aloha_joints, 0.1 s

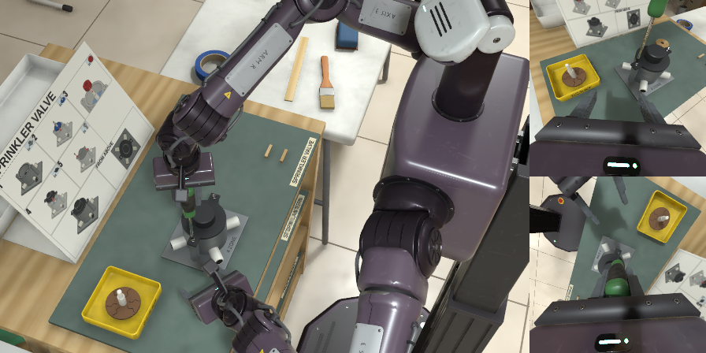R joints 117 -16 -124 70 -58 37 -119, 491 116 259, 1 0 -100, 88 48 0, 29. L joints -27 76 -17 125 -7 -15 -124, 423 218 131, 63 -43 -65, -57 -82 0, 76. Torso joints 818. Base. Camera 91 801 1434, 19 -55 -81, -94 -35 1
[-0.467, 1.332, -0.295, 2.190, -0.124, -0.259, -2.157, 0.69, 2.040, -0.281, -2.164, 1.225, -1.011, 0.650, -2.080, 0.26, 0.818, 0.000, 0.000, 0.000]

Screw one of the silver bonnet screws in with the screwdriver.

[-0.468, 1.332, -0.296, 2.189, -0.123, -0.258, -2.158, 0.69, 2.065, -0.304, -2.209, 1.224, -0.955, 0.695, -2.482, 0.00, 0.818, 0.000, 0.000, 0.000]
